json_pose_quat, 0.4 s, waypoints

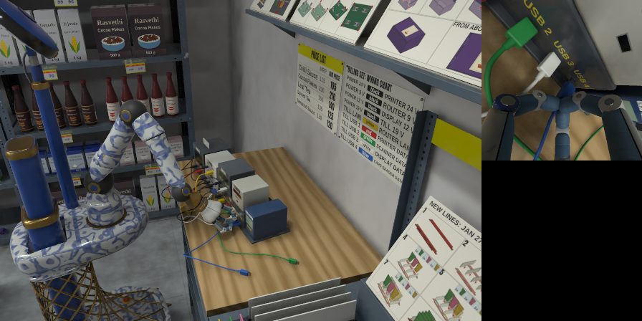R 491 -301 882, 70 -19 -69, 16 -90 41, 1, tips 0 -11 133, 5 1 132, -7 5 134. Base. Camera 6 -1402 1790, 38 80 -46, 90 -44 -2
{"arm": {"position": [0.491, -0.301, 0.882], "rotation": [0.166, 0.906, 0.153, 0.357], "gripper": 0.001, "thumb": [0.000, -0.011, 0.133], "index": [0.005, 0.001, 0.132], "middle": [-0.007, 0.005, 0.134]}, "base": [0.000, 0.000, 0.000]}

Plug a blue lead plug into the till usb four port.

{"arm": {"position": [0.499, -0.302, 0.883], "rotation": [0.170, 0.905, 0.154, 0.359], "gripper": 0.000, "thumb": [0.000, -0.003, 0.128], "index": [-0.003, -0.002, 0.126], "middle": [0.003, -0.002, 0.126]}}
